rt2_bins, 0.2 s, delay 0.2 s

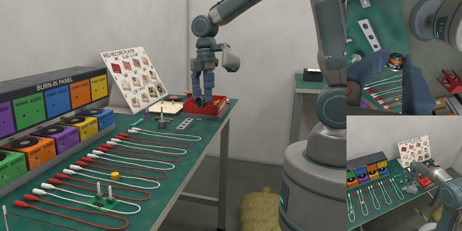R 441 -52 126, -7 16 -99, -82 55 15, 35. Base. Camera 272 995 382, 26 -92 -29, -96 -27 -1

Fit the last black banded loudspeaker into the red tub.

0 138 100 142 118 110 145 184 128 128 128
